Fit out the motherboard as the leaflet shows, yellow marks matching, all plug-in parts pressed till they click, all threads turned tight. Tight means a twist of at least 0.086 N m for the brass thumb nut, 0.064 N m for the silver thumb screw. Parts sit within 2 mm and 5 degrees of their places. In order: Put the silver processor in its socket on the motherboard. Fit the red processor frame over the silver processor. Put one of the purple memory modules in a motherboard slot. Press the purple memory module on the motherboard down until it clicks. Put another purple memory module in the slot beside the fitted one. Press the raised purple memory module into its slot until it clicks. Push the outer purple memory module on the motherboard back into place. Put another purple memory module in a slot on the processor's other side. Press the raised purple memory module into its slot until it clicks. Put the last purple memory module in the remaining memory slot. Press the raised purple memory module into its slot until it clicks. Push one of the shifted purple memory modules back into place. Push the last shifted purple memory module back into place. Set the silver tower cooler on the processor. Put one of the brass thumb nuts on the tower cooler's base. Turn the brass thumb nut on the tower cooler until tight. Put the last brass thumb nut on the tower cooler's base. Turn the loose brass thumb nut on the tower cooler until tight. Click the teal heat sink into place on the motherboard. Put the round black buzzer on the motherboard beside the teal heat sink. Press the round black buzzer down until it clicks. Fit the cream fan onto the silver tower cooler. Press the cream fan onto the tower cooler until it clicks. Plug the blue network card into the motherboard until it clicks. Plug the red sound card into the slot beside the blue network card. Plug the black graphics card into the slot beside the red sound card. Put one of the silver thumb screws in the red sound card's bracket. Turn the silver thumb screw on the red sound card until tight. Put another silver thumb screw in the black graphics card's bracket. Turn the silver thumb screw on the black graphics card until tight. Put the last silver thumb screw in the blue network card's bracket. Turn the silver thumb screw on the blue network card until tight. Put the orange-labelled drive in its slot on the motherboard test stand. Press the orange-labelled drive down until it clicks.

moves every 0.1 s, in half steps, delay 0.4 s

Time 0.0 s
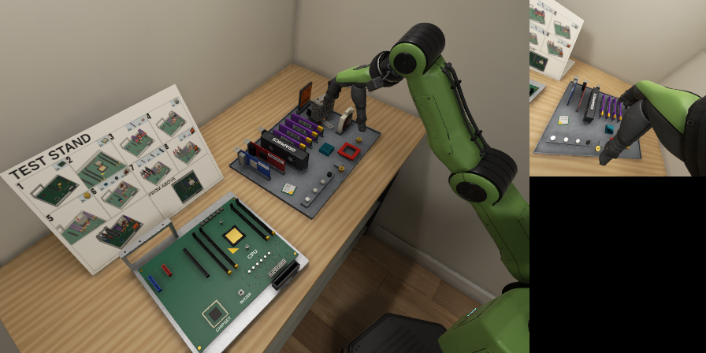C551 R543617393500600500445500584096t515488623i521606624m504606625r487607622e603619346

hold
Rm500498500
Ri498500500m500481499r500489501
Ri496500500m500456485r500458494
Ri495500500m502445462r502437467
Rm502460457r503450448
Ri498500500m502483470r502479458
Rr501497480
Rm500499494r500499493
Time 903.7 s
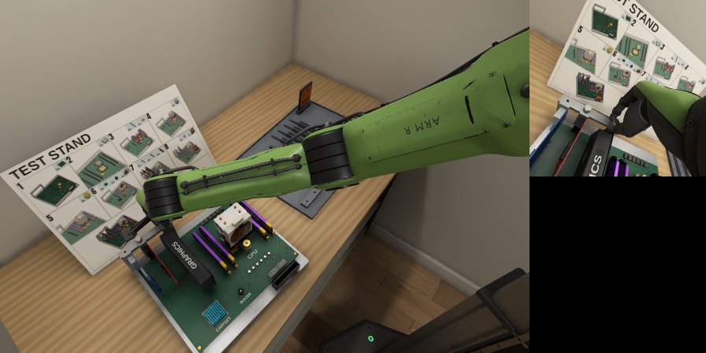C551 R436656343500600500435500576000t508536625i524553625m507545570r490541562e524590332

Rt508513496
Rt502498500i499502500
Rt501495499i499505499
Rt500496499i501505499
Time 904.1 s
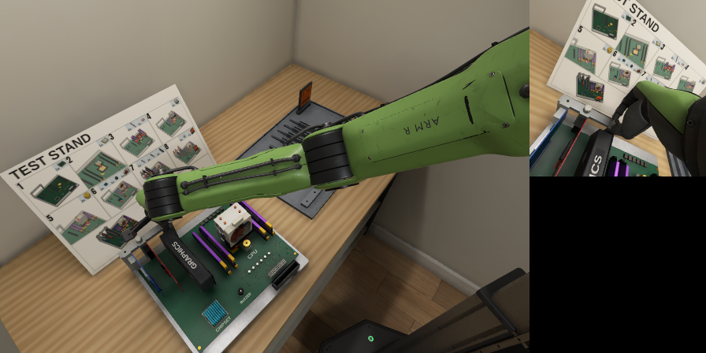C551 R436656343500600500435500576002t513534625i517556626m507545570r490541562e524590332

Rt496498500i505502500
Rt490502500i509499500
Rt488505500i510495500
Rt492507500i508494500
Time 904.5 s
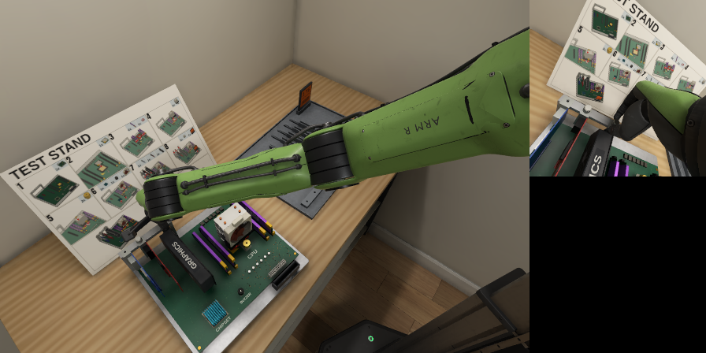C551 R436656343500600500435500576007t516531624i516560625m507545570r490541562e524590332

Rt499508500i501493499
Rt507510499i496490497
Rt510511498i494488496
Rt511507499i496492498
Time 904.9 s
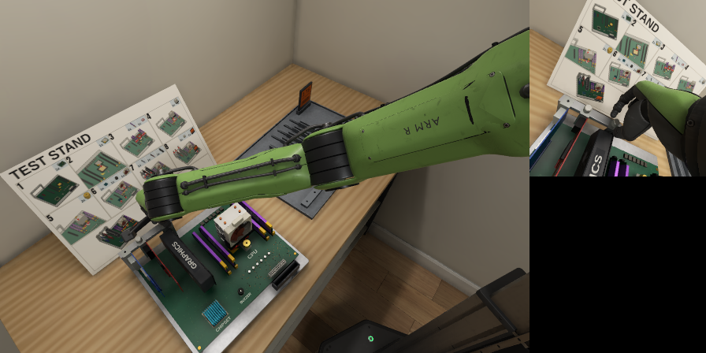C551 R436656343500600500435500576004t505532624i526558625m507545570r490541562e524590332

Ri496493498
Rt510507498i496493497
hold
Rt511509497i497492496
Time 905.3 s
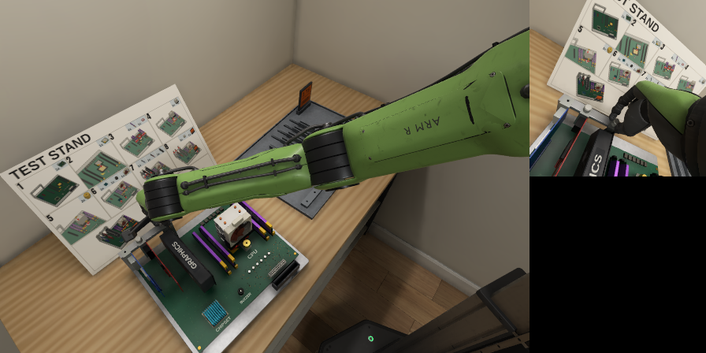C551 R436656343500600500435500576000t506539624i525552625m507545570r490541562e524590332

Rt511511496i497491495
Ri497490496
Rt510512496i497489496
hold
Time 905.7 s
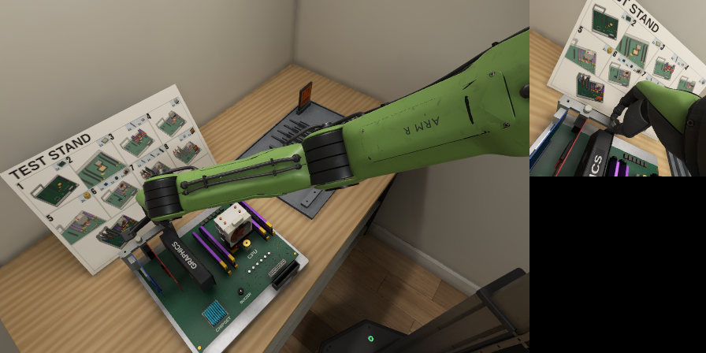C551 R436656343500600500435500576000t508536625i522554625m507545570r490541562e524590332

Rt503499500i497501500
Rt501496500i499504500
Rt500496499i500505499
Rt497497499i503503499
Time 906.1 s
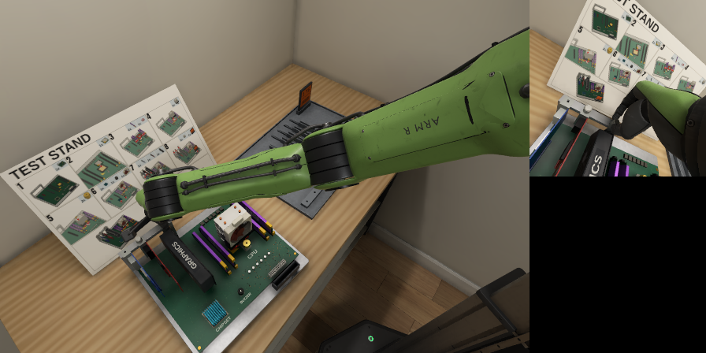C551 R436656343500600500435500576002t514534625i517557626m507545570r490541562e524590332

Rt492500500i507500500
Rt489504500i511497500
Rt490506500i510494500
Rt496507500i504493500
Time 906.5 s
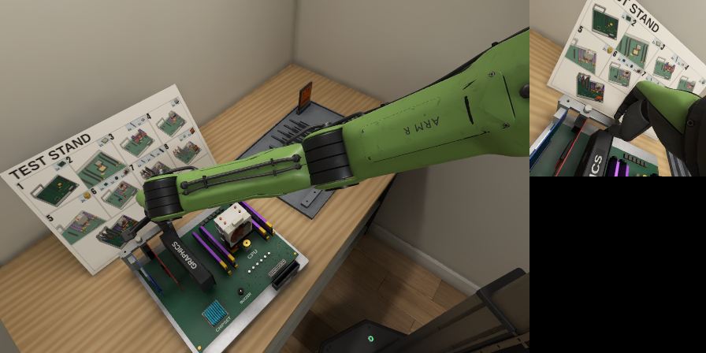C551 R436656343500600500435500576008t516530624i516560625m507545570r490541562e524590332

Rt504509499i498491498
Rt509512498i493488496
Rt511508499i494491497
Ri496493498
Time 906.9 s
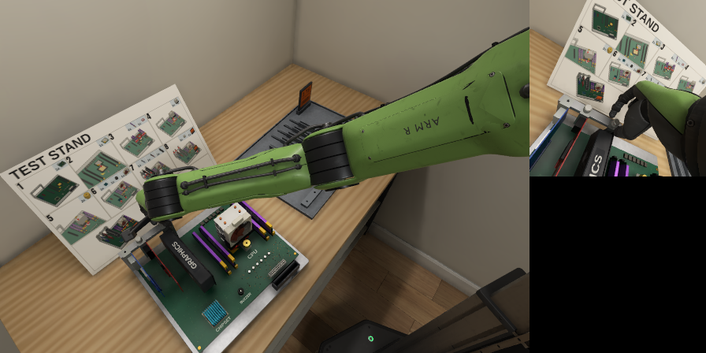C551 R436656343500600500435500576002t504533624i528557625m507545570r490541562e524590332

Rt510507498i497493497
Rt510508498
Rt510509497i496492496
Rt510510497
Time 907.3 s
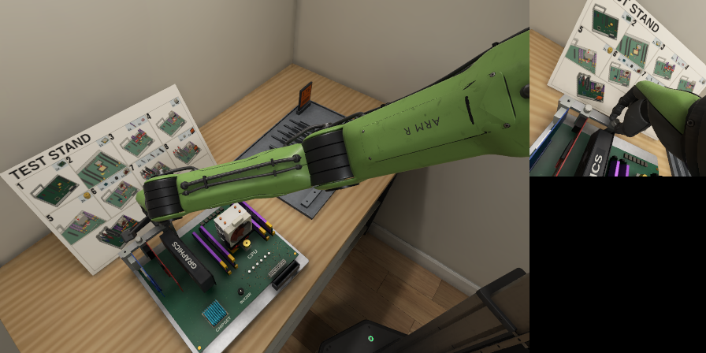C551 R436656343500600500435500576000t507537624i524552625m507545570r490541562e524590332

Rt510512496
Rt510513496i498490496
hold
Rt504500500i497501500
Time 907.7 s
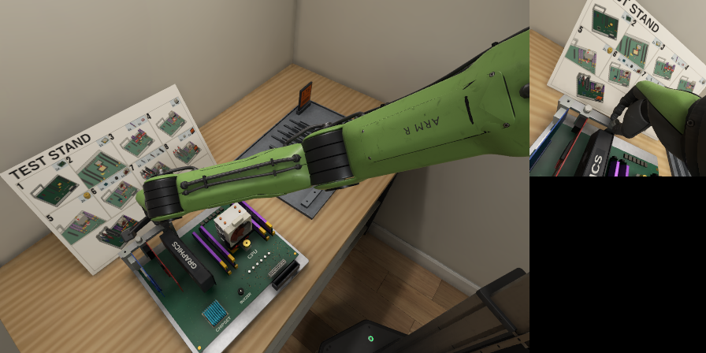C551 R436656343500600500435500576000t509535625i521554625m507545570r490541562e524590332

Rt502497499i498503499
Rt501496499i498505499
Rt499497500i501504500
Rt494499500i505502500
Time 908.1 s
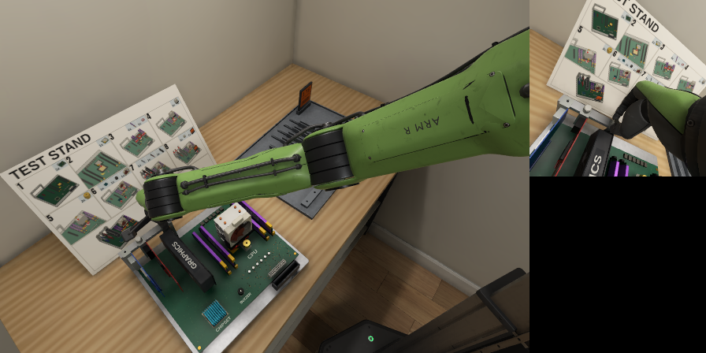C551 R436656343500600500435500576002t515534625i517557626m507545570r490541562e524590332

Rt490502500i510497500
Rt489506500i511494500
Rt494507500i507493500
Rt501508500i500492499
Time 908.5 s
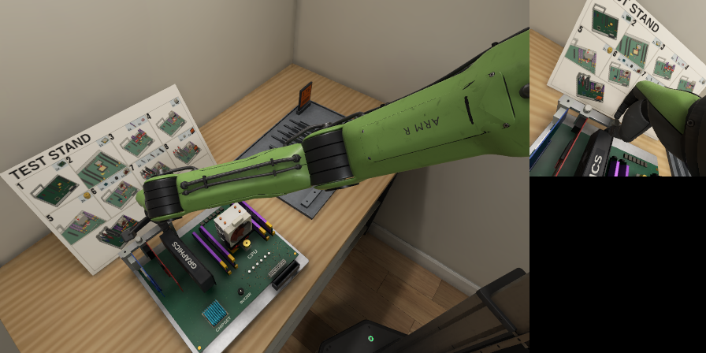C551 R436656343500600500435500576009t515529624i516562625m507545570r490541562e524590332

Rt508511498i495489497
Rt510511498i494488496
Rt511507499i496493498
Ri496493497
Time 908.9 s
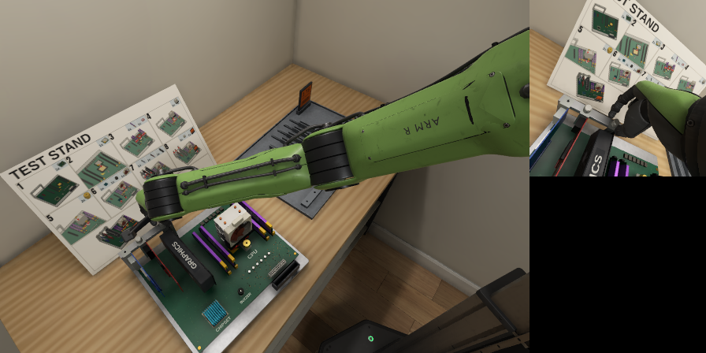C551 R436656343500600500435500576000t504535624i528555625m507545570r490541562e524590332

Rt510508498i496493497
Ri496493496
Rt511510497i496492496
Rt511511496i496492496
